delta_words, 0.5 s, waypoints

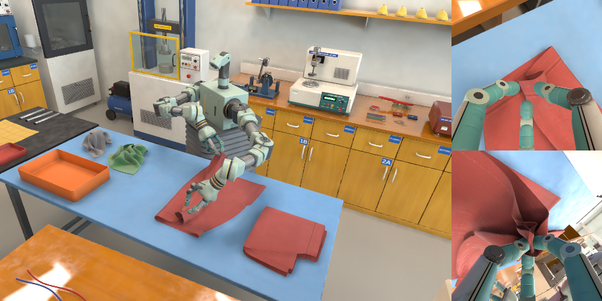R 4 794 1355, 54 73 -42, 69 -67 -28, 4, tips 0 -1 147, 10 10 146, -12 9 144. L -98 842 990, -63 78 -5, -69 -53 49, 23, tips 0 20 147, 17 -10 147, -17 -10 147. Base. Camera 940, 3 50 87, 100 -5 0

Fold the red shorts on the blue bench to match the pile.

R right 0 open 37t500532473i464474464m533479470 L left 37 up 3 away 18 tipnear 2 tipright 17 open 19t500510500i509495500m491495500 B500500500
